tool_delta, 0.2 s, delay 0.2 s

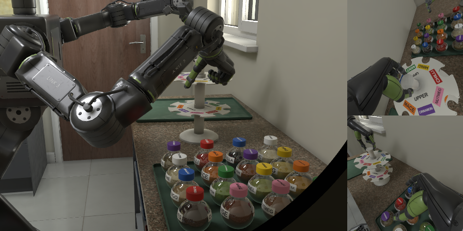R 80 194 945, -33 82 47, 83 1 56, 59, tips 15 -4 125, 15 97 125, 6 44 74, -10 40 66, -21 39 59. L 99 185 1314, 0 100 0, -73 0 68, 23, tips 15 -20 124, 17 -72 125, 7 -45 63, -10 -41 57, -22 -41 52. Base. Camera 489, 0 29 96, 100 0 0

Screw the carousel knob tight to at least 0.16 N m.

R499500500500500500501t500500500i500500500m500500500r500500500l501500499 L500500501499500588485t502471492i503528491m500499499r500498499l500499499 B500500500
